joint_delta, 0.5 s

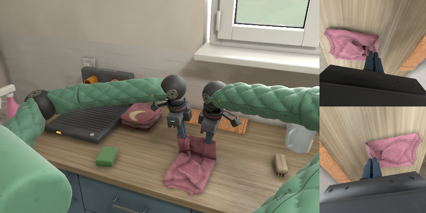R joints 131 38 -127 107 -67 63 146, 774 -156 123, 17 10 -98, -99 0 -17, 4. L joints 97 25 -82 100 -90 91 165, 772 -54 124, 17 -11 -98, 99 0 17, 4. Torso joints 512. Camera -114 -372 744, 80 37 -47, 41 -91 -2

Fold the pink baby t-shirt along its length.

R542539482625393450611496 L476520525619423515580496 T499
